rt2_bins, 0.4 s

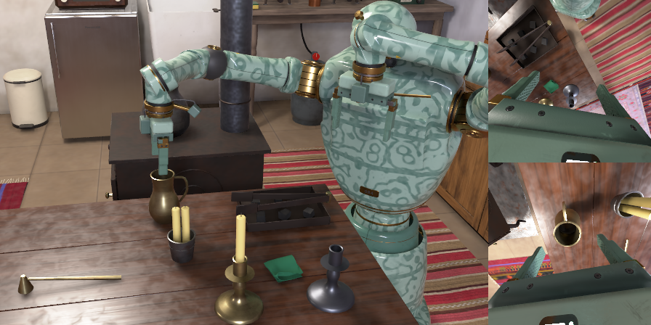R 657 -383 174, 4 -3 -100, 63 78 1, 100. L 457 46 300, 0 0 -100, 0 100 0, 110. Camera 1513 427 776, -74 -49 -46, -56 83 2

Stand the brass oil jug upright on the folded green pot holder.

0 126 128 104 128 128 128 27 128 128 128 128 128 128 0
